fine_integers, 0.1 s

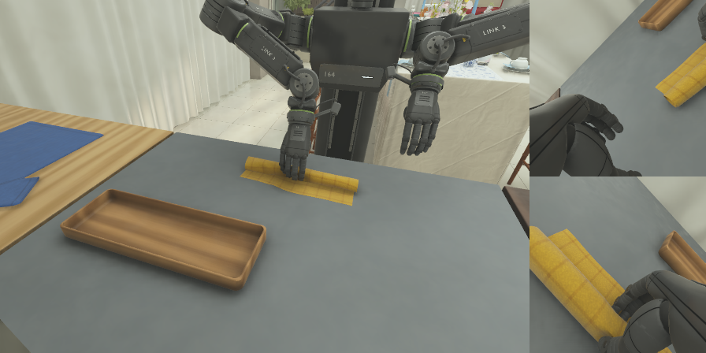R 512 -65 20, -13 0 -99, 99 6 -13, 23, tips 12 22 105, 18 57 106, 3 56 105, -11 54 102, -23 56 92. L 453 158 103, 0 0 -100, -100 5 0, 46, tips 12 -10 104, 18 -69 105, 3 -69 106, -11 -69 102, -23 -70 92. Base. Camera 1111 38 403, -79 -26 -55, -31 95 0
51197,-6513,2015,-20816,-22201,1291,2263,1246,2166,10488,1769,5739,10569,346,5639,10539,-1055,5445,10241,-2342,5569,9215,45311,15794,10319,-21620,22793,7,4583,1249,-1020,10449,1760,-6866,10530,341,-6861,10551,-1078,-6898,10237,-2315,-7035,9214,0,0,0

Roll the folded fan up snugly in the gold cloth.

50897,-6425,2198,-19625,-20942,3126,698,1354,3861,9989,1765,4657,10274,346,5316,10390,-1051,5126,10173,-2329,5255,9209,45336,15811,10314,-21620,22795,9,4557,1258,-999,10449,1753,-6889,10544,344,-6880,10555,-1075,-6917,10239,-2276,-6996,9203,10,-6,-1
